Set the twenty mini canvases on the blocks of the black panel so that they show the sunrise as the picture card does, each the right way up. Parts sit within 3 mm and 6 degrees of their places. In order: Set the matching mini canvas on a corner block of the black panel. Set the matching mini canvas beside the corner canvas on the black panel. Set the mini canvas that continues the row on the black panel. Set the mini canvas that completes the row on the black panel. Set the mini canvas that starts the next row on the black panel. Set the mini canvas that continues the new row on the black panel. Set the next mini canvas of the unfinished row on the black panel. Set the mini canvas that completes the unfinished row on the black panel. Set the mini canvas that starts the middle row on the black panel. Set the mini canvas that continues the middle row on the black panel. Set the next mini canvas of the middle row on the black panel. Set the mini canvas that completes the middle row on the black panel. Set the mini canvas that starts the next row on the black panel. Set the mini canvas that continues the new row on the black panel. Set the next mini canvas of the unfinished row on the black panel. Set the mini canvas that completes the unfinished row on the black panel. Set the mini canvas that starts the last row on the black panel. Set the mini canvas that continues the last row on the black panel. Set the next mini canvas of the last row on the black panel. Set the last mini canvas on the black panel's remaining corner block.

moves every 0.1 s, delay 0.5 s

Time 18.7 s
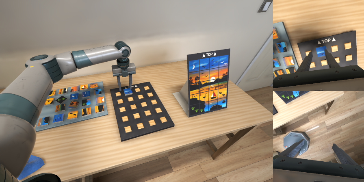C544 R634587279500600500596500471128e654512196 L479640403500600500598500520056e410570355 E517544

L424499490500541500500
L424499490500541500500
L424500491500541501500
L424501491500540501500
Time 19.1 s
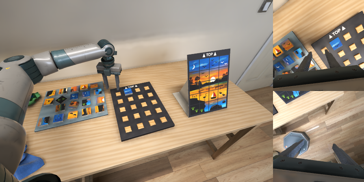C544 R634587279500600500596500471128e655512196 L459637401500600500598500480057e394567349 E517544

L426503491500540501500
L429508491500538500500e469492469
L435512492500535500500e474494472
L447514493500529500500
